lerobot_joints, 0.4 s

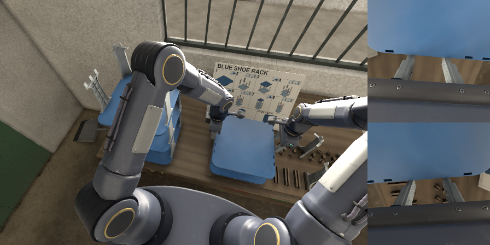R joints 9 42 -9 99 -19 35 -90, 468 -307 130, 0 4 -100, 100 -1 0, 50. L joints -26 61 0 88 -25 41 -44, 471 -31 129, 0 -3 -100, -100 1 0, 50. Torso joints 573. Base. Camera 42 14 834, 53 12 -84, 22 -98 0
{"right_j1.pos": 9.4, "right_j2.pos": 41.9, "right_j3.pos": -9.1, "right_j4.pos": 99.5, "right_j5.pos": -19.4, "right_j6.pos": 35.2, "right_j7.pos": -89.7, "right_grip.pos": 45, "left_j1.pos": -26.2, "left_j2.pos": 61.1, "left_j3.pos": 0.0, "left_j4.pos": 88.3, "left_j5.pos": -24.9, "left_j6.pos": 41.5, "left_j7.pos": -44.3, "left_grip.pos": 45, "t1.pos": 573.2, "forward.pos": 0.0, "left.pos": 0.0, "turn_left.pos": 0.0}

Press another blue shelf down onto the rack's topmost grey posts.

{"right_j1.pos": 4.3, "right_j2.pos": 26.0, "right_j3.pos": -6.6, "right_j4.pos": 102.0, "right_j5.pos": -18.1, "right_j6.pos": 50.4, "right_j7.pos": -88.3, "right_grip.pos": 45, "left_j1.pos": -28.0, "left_j2.pos": 46.1, "left_j3.pos": 3.7, "left_j4.pos": 91.3, "left_j5.pos": -21.6, "left_j6.pos": 53.7, "left_j7.pos": -45.4, "left_grip.pos": 45, "t1.pos": 573.2, "forward.pos": -0.1, "left.pos": 0.0, "turn_left.pos": 0.0}
